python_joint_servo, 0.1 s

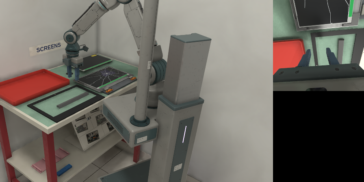R joints -14 27 30 114 -18 43 121, 411 283 79, 0 1 -100, -92 -40 0, 46. Torso joints 459. Base. Camera -849 685 669, 75 -49 -45, -51 -86 8
arm.servo_j([-0.252, 0.472, 0.519, 1.996, -0.323, 0.753, 2.120])
arm.gripper.move(0.046)
torso.move(0.459)
base.move(0.000, 0.000, 0.000)

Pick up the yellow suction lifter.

arm.servo_j([-0.204, 0.547, 0.498, 1.855, -0.338, 0.821, 2.033])
